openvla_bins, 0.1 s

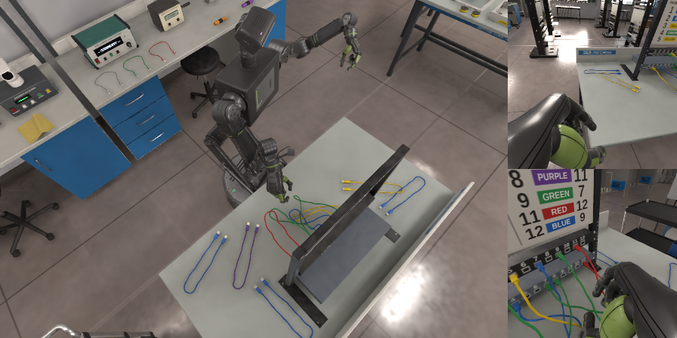R 148 107 1169, 59 54 61, -30 84 -45, 13, tips 17 26 107, 17 65 108, 7 44 74, -10 40 66, -21 39 59. L 474 -530 1465, -38 80 45, -74 -56 36, 14, tips 15 -26 124, 15 -67 125, 6 -44 74, -10 -40 66, -21 -39 60. Base. Camera 1322, -6 -49 -87

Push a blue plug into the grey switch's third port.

128 128 128 128 128 128 20 128 132 126 129 124 126 128 128 128 128 128 128 128 128 127 128 128 128 128 128 128 38 128 128 128 128 128 128 128 128 128 128 128 128 128 128 128 128 128 128
